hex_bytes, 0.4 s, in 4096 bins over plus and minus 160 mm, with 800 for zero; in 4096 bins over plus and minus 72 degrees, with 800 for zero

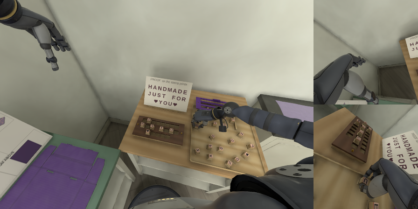R 240 636 365, 0 100 0, -92 0 39, 5, tips 16 32 124, 16 60 124, 7 43 73, -10 40 65, -21 39 58. L -300 191 357, 0 100 0, 21 0 -98, 96, tips 15 12 123, 21 -106 124, 4 -106 125, -13 -107 122, -28 -104 102. Base. Camera 665, 0 77 64, 100 0 0

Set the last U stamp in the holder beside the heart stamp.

8138126E18008007F2FFF7FE81A7F47FE7F27FD8018007F88017FF7F77FA800803800800800800800800000800800800800800800800800800800800800800800800800800800
